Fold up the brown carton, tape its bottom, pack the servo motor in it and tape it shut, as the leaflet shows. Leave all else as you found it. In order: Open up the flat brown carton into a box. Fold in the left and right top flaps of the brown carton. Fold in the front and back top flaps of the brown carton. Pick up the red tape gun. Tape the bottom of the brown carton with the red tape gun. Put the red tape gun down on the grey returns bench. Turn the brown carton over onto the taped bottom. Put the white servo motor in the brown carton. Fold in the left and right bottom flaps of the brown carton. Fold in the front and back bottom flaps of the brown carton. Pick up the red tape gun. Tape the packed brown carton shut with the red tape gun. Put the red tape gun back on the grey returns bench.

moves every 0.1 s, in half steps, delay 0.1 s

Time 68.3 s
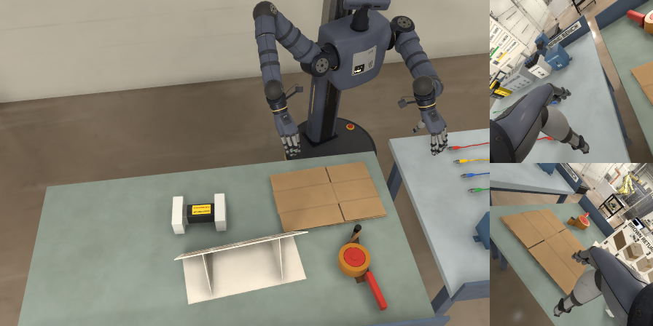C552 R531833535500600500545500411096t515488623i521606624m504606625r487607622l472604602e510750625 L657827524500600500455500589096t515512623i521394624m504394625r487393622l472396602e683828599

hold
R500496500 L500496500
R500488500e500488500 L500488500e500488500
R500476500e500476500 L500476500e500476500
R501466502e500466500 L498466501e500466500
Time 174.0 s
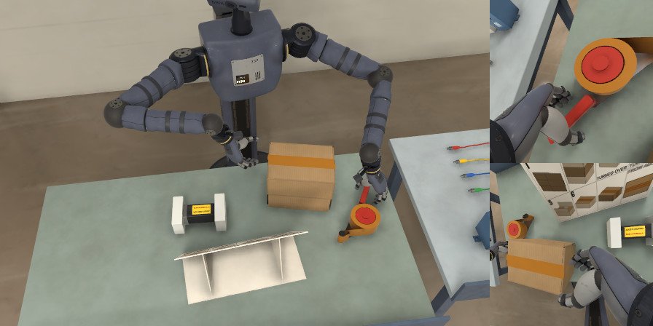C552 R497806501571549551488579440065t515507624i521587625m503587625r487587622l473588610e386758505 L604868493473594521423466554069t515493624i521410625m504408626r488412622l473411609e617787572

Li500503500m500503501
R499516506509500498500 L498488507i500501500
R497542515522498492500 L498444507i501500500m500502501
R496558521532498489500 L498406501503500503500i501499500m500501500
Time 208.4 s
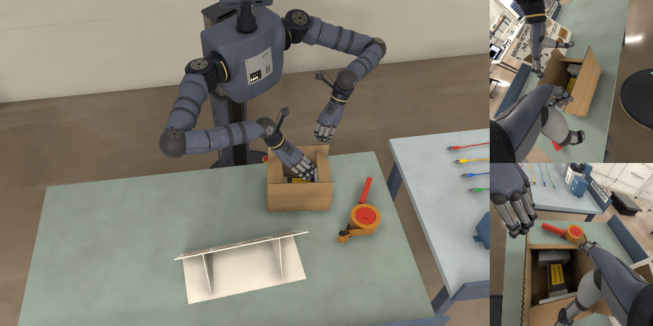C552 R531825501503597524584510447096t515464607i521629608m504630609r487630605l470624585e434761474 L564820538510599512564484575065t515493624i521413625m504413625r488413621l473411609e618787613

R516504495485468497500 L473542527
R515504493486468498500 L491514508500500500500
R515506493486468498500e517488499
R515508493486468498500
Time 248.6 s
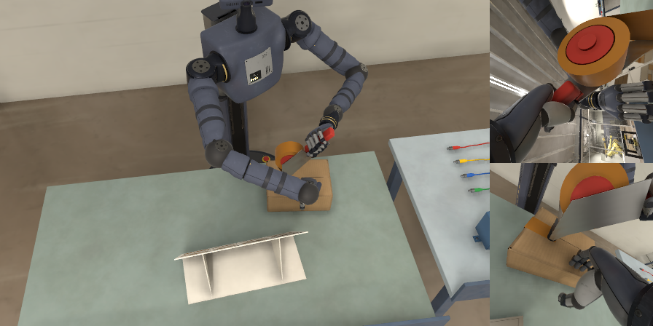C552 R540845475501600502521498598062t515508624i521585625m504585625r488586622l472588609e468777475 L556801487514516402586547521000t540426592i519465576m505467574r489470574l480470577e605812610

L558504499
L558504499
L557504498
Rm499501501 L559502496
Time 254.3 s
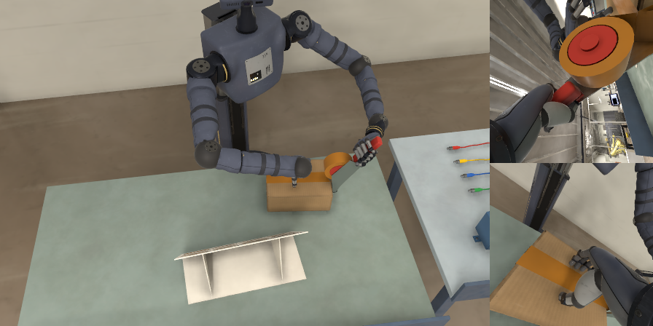C552 R533845501501600501507499600060t515510624i521585625m504585625r488586622l472588609e460776474 L597815486515514402589541520000t540427592i519466576m505467574r489469574l480470577e608810616

R497434500t500503501e489468496 L548476500502498522500
R500406500t500496500e491450495 L573456505502496519500
R500402503t500494499m501500499e492452496 L583448513502492512500
R500402503 L564458528503482500500
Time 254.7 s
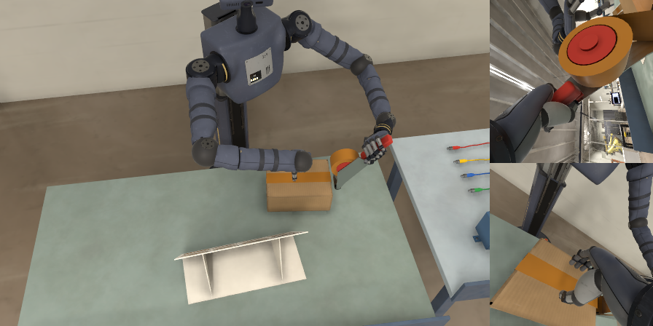C552 R533833500501600502507498600060t515512625i521587625m503588626r488587622l472588609e458770473 L606810486515516402585548521000t541426592i519466576m505467574r489469574l480470577e610807615

R500410500t500497500 L541476541504472489500
R498446501 L527490550506466488500
L524494552507464489500
L524500552509464495500
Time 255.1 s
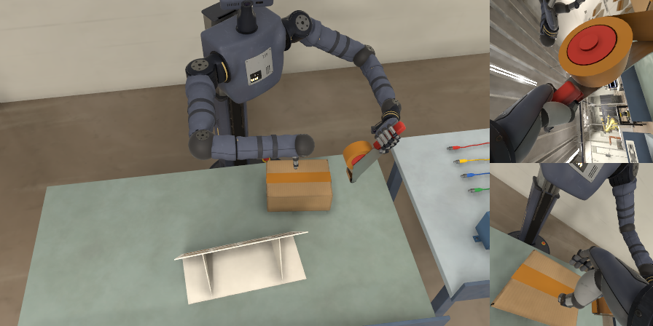C552 R533815501500600502507498600065t515507624i521587625m504587625r488587622l472588609e457762473 L618804494534516407582543538000t541426592i519466576m505467574r489469574l480470577e612804626

L527504553510464500500
L528504554511464501500
L528504554514464502500
L527504553517466505500
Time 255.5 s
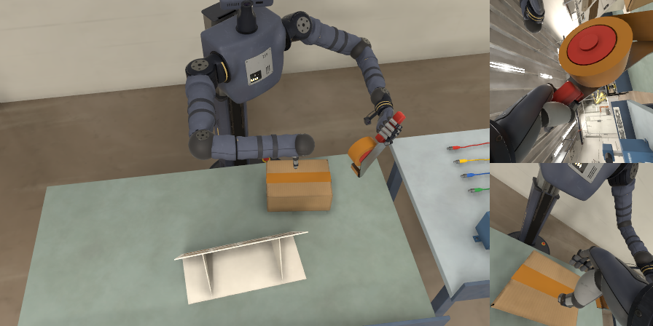C552 R533815501500600502507498600065t515507625i521587625m504587625r488587622l472588609e457762473 L626805508562521424567536565000t541426592i519466576m505467574r489469574l480470577e611803641

L527504553517466505500
L527506553519466505500
L527508553521468506500
L529506551522470508500
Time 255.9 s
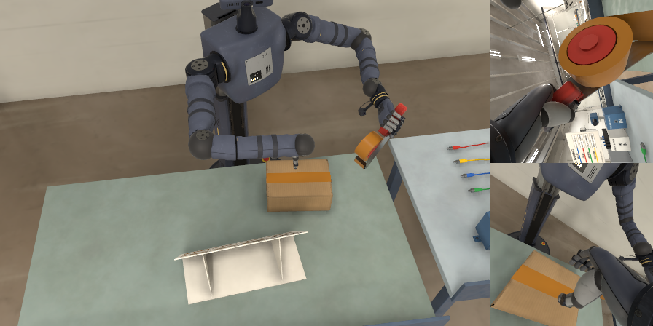C552 R533815501500600502507498600065t515507625i521587625m504587625r488587622l472588609e457762473 L633807521578532446547526584000t541426592i519466576m505467574r489469574l480470577e612796647

L529508551525472508500
L529508549526472510500
L529508549527474514500
L529508549528478516500
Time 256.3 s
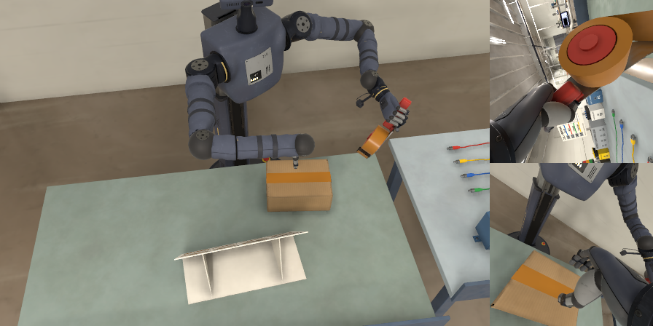C552 R533815501500600502507498600065t515507625i521587625m504587625r488587622l472588609e457762473 L640810533585544471527511596000t541426592i519466576m505467574r489469574l480470577e614789650

L532512549528480516500
L535514549528482519500
L533514548530484522500
L533516548530486525500
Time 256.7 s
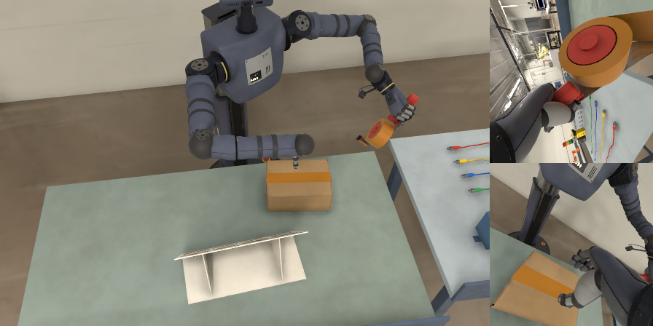C552 R533815501500600502507498600065t515507625i521587625m504587625r488587622l472588609e457762473 L647813543583555492514494599000t541426592i519466576m505467574r489469574l480470577e615785650

L534518545529490526500
L534518545529494526500
L532520546527498527500
L531524545525500531500
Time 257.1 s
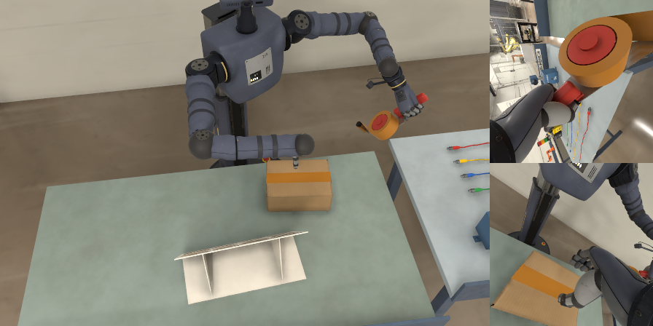C552 R533815501500600502507498600065t515507625i521587625m504587625r488587622l472588609e457762473 L655819556571569514510471595000t541426592i519465576m505467574r489469574l480470577e616781650

L529524543524502532500
L528526541521506532500
L527526540518510535500
L523526538516512536500
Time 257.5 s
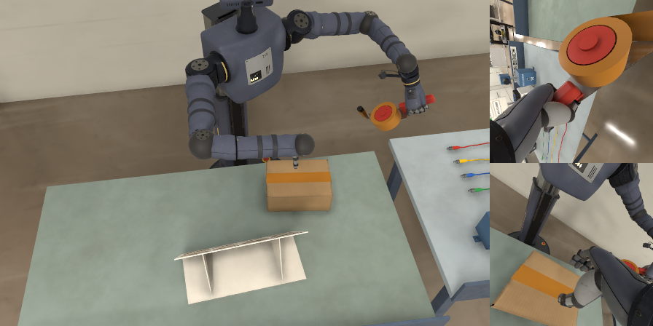C552 R533815501500600502507498600065t515507625i521587625m504587625r488587622l472588609e457762473 L661825565557579524519459589000t541426592i519465576m505467574r489469574l480470577e617780649

L522526536513514536500
L520524535509518534500
L516524533509518534500
L514524533506520533500
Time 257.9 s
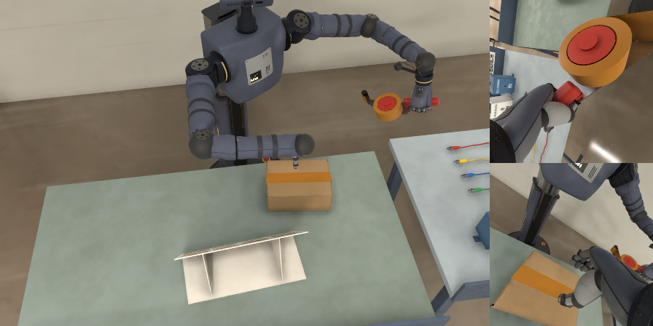C552 R533815501500600502507498600065t515507625i521587625m504587625r488587622l472588609e457762473 L665831573539588527540457581000t540426592i519465576m505467574r489469574l480470577e618782645

L511522530505520532500
L505512519503512520500
hold
R497498500
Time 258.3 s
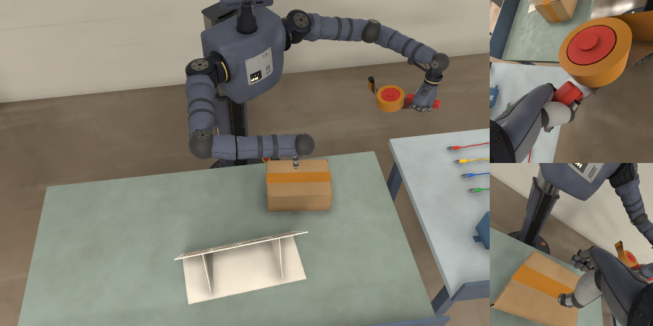C552 R533815501500600502507498600065t515507625i521587625m504587625r488587622l472588609e457762473 L667837579524593526558464573000t540426592i519465576m505467574r489469574l480470577e619783638

hold
hold
hold
hold
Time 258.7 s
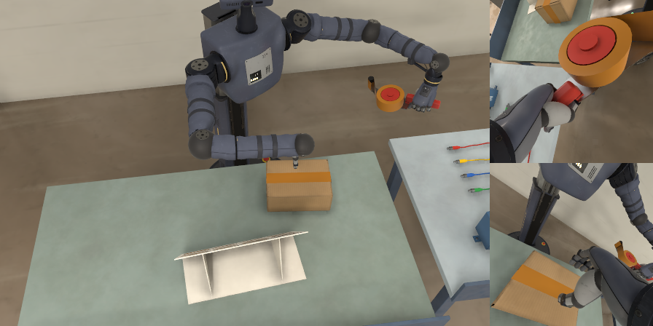C552 R533815501500600502507498600065t515507625i521587625m504587625r488587622l472588609e457762473 L667837579525593527558464573000t540426592i519465576m505467574r489469574l480470577e619783638

hold
L496496501
hold
hold
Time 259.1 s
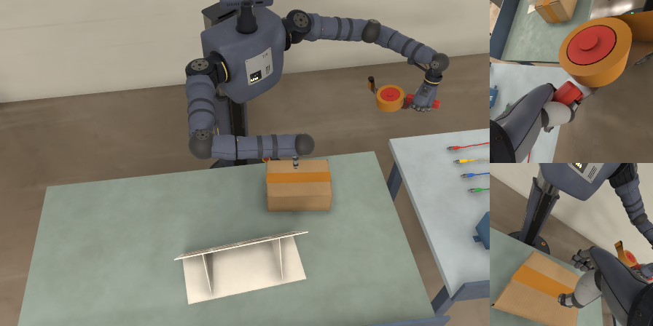C552 R533815501500600502507498600065t515507625i521587625m504587625r488587622l472588609e457762473 L667837579525593527558464573000t540426592i519465576m505467574r489469574l480470577e619783639

hold
B501500498
B504500491
B509500480
B513500469
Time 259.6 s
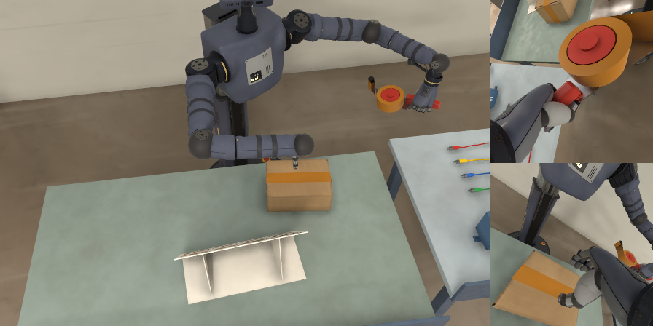C552 R532815500500600502508498600065t515507625i521587625m504587625r488587622l472588609e456762472 L667837577525593526558464573000t540426592i519465576m505467574r489469574l480470577e619783637

R498502494 L499498493 B517499459
B521499450
L496496495 B524499444
L496496498 B527498437
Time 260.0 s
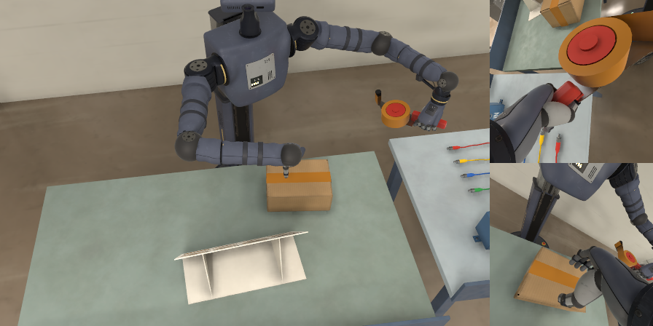C552 R523815489500600502520498598065t515507625i521587625m504587625r488587622l472588609e444762471 L667837549528593523567464565000t540426592i519465576m505467574r489469574l480470577e627784614

R497500500 L496496498500502503500 B530498430
B532498428
B532498426
L497496500 B533498422
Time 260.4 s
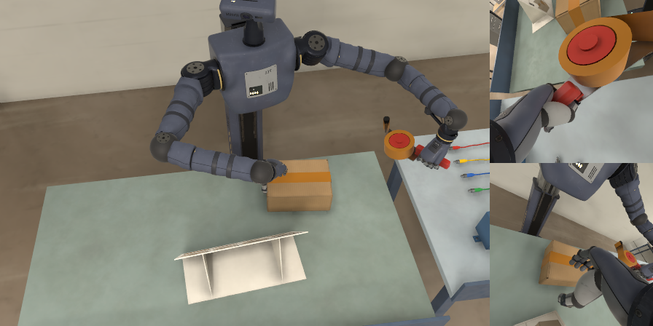C552 R505815472501600502540498592065t515507625i521587625m504587625r488587622l472588609e424762471 L658837501532593516579464549000t540426592i519465576m505467574r489469574l480470577e632784573

B533497422
B533497424
B531498429
B529498434
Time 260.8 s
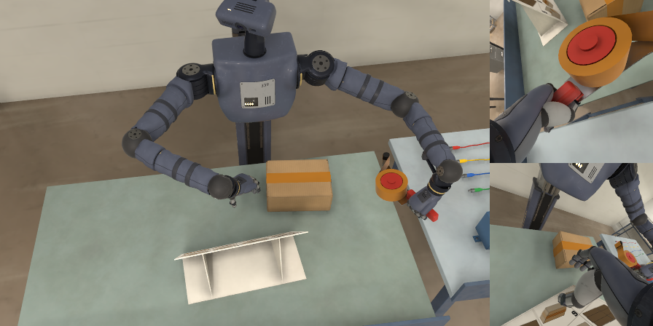C552 R477815457501600501563498577065t515507625i521587625m504587625r488587622l472588609e397762479 L633837443535593507590464526000t540426592i519465576m505467574r489469574l480470577e626784515

B527498437
B525498444
B521499453
L501496504 B517499462
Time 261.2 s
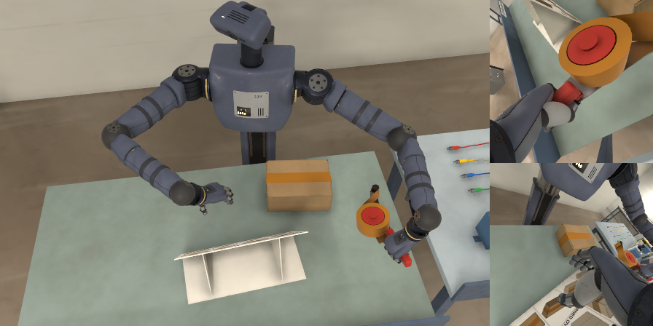C552 R459815451502600501575498566065t515507625i521587625m504587625r488587622l472588609e385762485 L609837412536593501593464511000t540426592i519465576m505467574r489469574l480470577e617784488

R503498503 B513499470
B508499479
B503499490
B495499512
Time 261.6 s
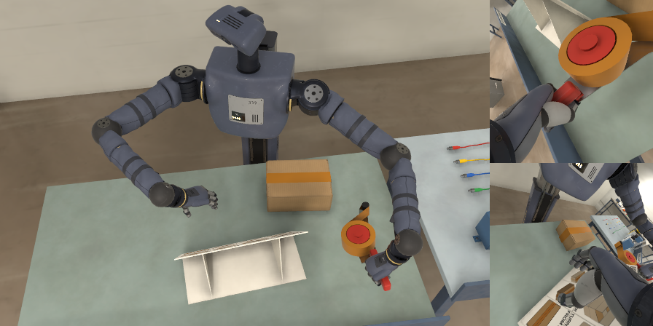C552 R448815449502600501581498558065t515507625i521587625m504587625r488587622l472588609e378762490 L594837396536593498593464502000t540426592i519465576m505467574r489469574l480470577e609784471

B491497524
B494497517
hold
hold
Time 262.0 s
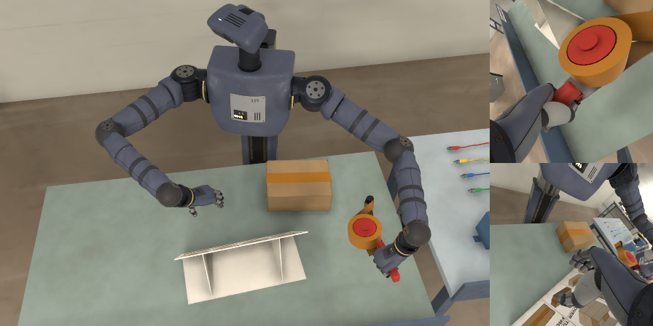C552 R454815450501600501578498562065t515507625i521587625m504587625r488587622l472588609e381763487 L603837404536593499593464507000t540426592i519465576m505467574r489469574l480470577e613783479

hold
hold
hold
hold
